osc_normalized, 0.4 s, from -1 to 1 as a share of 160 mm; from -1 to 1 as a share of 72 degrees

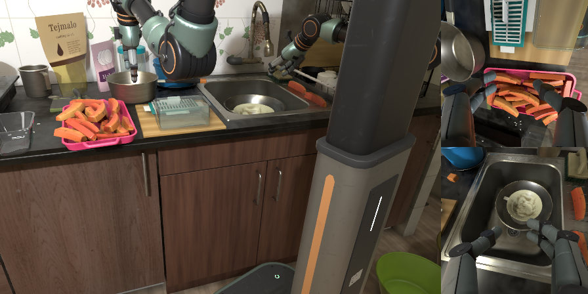R 414 -283 954, 66 -7 -75, -10 -99 0, 40, tips 0 -29 145, 12 28 146, -12 28 146. L 539 218 991, 25 -8 -96, -92 29 -27, 60, tips 0 39 145, 12 -38 147, -12 -38 147. Base. Camera -397 586 1238, 71 -54 -46, -59 -80 3

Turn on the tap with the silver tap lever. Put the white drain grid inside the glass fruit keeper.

[-0.001, -0.002, 0.000, 0.000, 0.000, 0.000, 0.37, 0.000, 0.000, 0.000, 0.000, 0.000, 0.000, 0.000, 0.000, 0.000, -0.001, 0.000, 0.000, 0.000, 0.000, 0.000, 0.05, 0.000, 0.000, 0.000, 0.000, 0.000, 0.000, 0.000, 0.000, 0.000, -0.008, -0.450, -0.003]
